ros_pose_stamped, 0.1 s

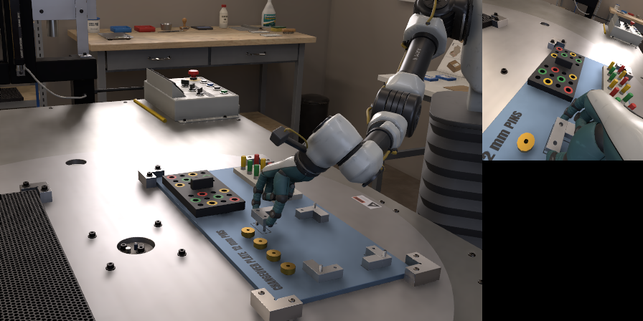R 563 -444 42, 23 -25 -94, -72 -69 0, 29, tips 15 16 124, 15 76 125, 6 45 62, -10 43 56, -22 42 51. Base. Camera 1616 -157 533, -90 -29 -33, -32 95 4
pose: {position: {x: 0.5633, y: -0.4435, z: 0.0418}, orientation: {x: 0.906, y: -0.386, z: 0.157, w: 0.069}}
gripper: {position: 0.0291}
thumb: {thumb_x: 0.0151, thumb_y: 0.0162, thumb_z: 0.1244}
index: {index_x: 0.0154, index_y: 0.0756, index_z: 0.1252}
middle: {middle_x: 0.0064, middle_y: 0.0450, middle_z: 0.0623}
ring: {ring_x: -0.0098, ring_y: 0.0434, ring_z: 0.0555}
little: {little_x: -0.0220, little_y: 0.0416, little_z: 0.0510}
base: {forward: 0.0000, left: 0.0000, turn_left: 0.000}

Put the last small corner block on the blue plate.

pose: {position: {x: 0.5643, y: -0.4437, z: 0.0365}, orientation: {x: 0.907, y: -0.385, z: 0.157, w: 0.069}}
gripper: {position: 0.0135}
thumb: {thumb_x: 0.0162, thumb_y: 0.0334, thumb_z: 0.1215}
index: {index_x: 0.0173, index_y: 0.0572, index_z: 0.1213}
middle: {middle_x: 0.0064, middle_y: 0.0450, middle_z: 0.0622}
ring: {ring_x: -0.0099, ring_y: 0.0428, ring_z: 0.0557}
little: {little_x: -0.0214, little_y: 0.0408, little_z: 0.0513}
base: {forward: 0.0001, left: -0.0001, turn_left: 0.000}
